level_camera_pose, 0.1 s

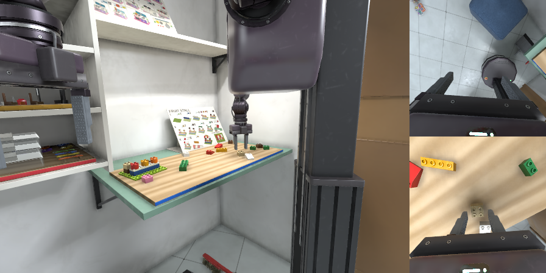R 183 246 1031, 0 100 0, 97 0 24, 46. L -205 48 252, 0 100 0, 19 0 98, 110. Base. Camera 308, -1 17 98, 100 4 0
R546562508500600500597500524046 L449512313500600500519500598110 B500500500

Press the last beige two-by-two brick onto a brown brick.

R546563508
